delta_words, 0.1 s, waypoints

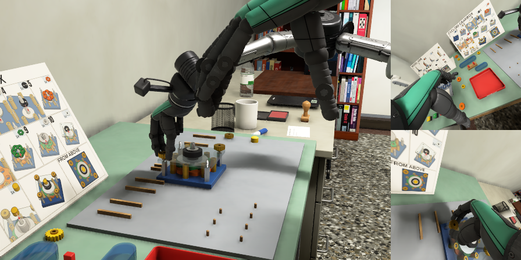R -66 330 946, 0 100 -1, -49 1 87, 18, tips 13 30 124, 24 63 125, 6 63 125, -9 41 58, -21 41 52. L 74 101 434, 0 100 0, 98 0 -22, 96, tips 15 12 123, 21 -106 124, 4 -106 125, -13 -107 122, -28 -104 102. Base. Camera 408, 0 28 96, 100 -1 0

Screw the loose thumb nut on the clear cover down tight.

R right 1 away 1 tipaway 1 cw 28 tipright 1 close 14t500502500i500499500m500499500r500500501l500500501 L up 1 tipaway 0 B500500500
